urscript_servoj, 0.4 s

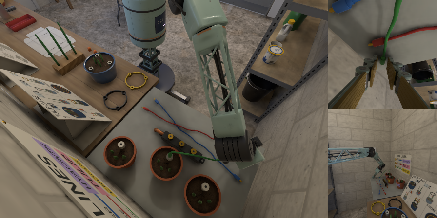R joints 38 80 44 42 65 66, 988 -489 31, 35 49 -80, -81 58 0, 25. Torso joints 227. Camera 793 -880 734, -31 42 -86, 82 58 -1
servoj([0.6622, 1.3948, 0.7646, 0.7277, 1.1336, 1.1570])
rq_move(218)
set_torso([0.227])

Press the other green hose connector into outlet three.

rq_move(254)
